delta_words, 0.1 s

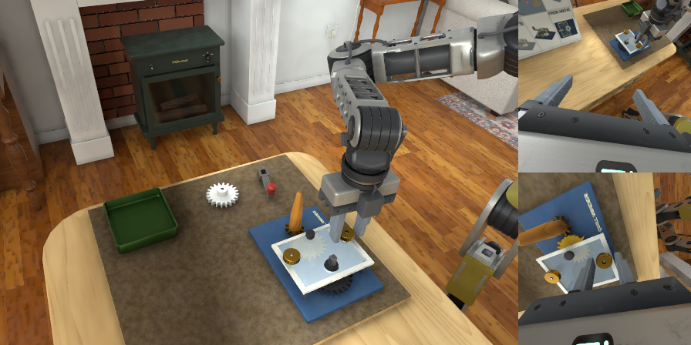R 173 528 483, 0 100 0, 94 0 33, 36. L 455 345 250, -73 67 16, 25 4 97, 110. Base. Camera 601, 3 64 77, 100 -4 0

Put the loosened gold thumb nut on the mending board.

R right 0 ccw 1 close 36 L right 0 B500500500
